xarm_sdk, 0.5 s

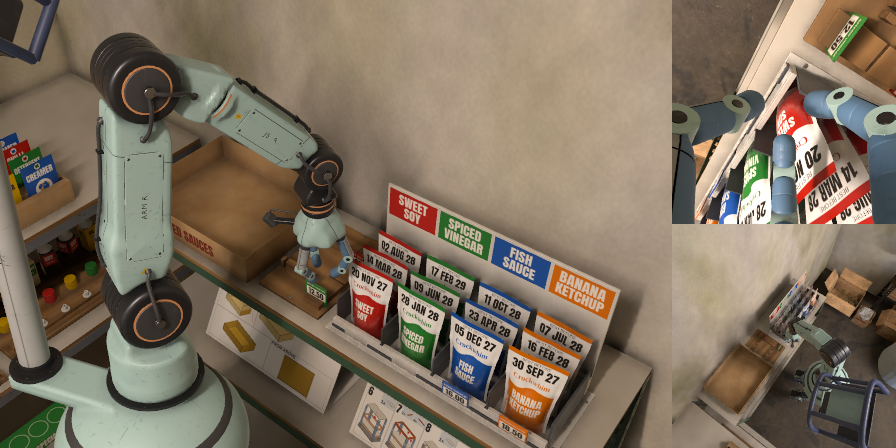R 238 -203 174, 1 -1 -100, 94 -34 2, 32, tips 0 -24 146, 21 13 146, -21 12 146. Base. Camera -719 -572 1146, 72 26 -64, 33 -94 -1
arm.set_servo_cartesian([238.4, -203.2, 173.8, 179.0, 0.5, 70.0])
arm.set_gripper_position(194)
arm.move_thumb(0.0, -24.1, 146.2)
arm.move_index(20.7, 12.6, 146.2)
arm.move_middle(-20.9, 12.4, 146.1)
base.move(0.0, 0.0, 0.0)

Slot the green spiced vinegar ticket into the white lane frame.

arm.set_servo_cartesian([304.8, -167.0, 119.0, 179.7, 0.0, 70.0])
arm.set_gripper_position(195)
arm.move_thumb(0.0, -24.2, 146.2)
arm.move_index(20.7, 12.4, 146.2)
arm.move_middle(-20.7, 12.5, 146.1)
base.move(0.2, -0.1, 0.0)
